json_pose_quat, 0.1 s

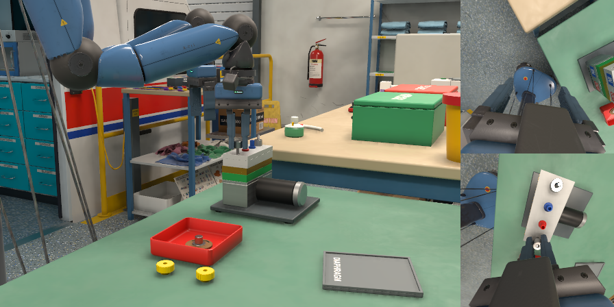R 482 -95 150, 0 0 -100, 100 -8 0, 17. L 414 169 178, 3 0 -100, 31 -95 1, 94. Base. Camera 386 -1166 347, 7 98 -20, 100 -7 0
{"right": {"position": [0.482, -0.095, 0.150], "rotation": [0.002, 0.735, 0.678, -0.001], "gripper": 0.017}, "left": {"position": [0.414, 0.169, 0.178], "rotation": [0.003, 0.988, 0.156, 0.013], "gripper": 0.094}, "base": [0.000, 0.000, 0.000]}

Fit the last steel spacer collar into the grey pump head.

{"right": {"position": [0.484, -0.094, 0.146], "rotation": [0.003, 0.735, 0.678, 0.001], "gripper": 0.008}, "left": {"position": [0.414, 0.170, 0.178]}}
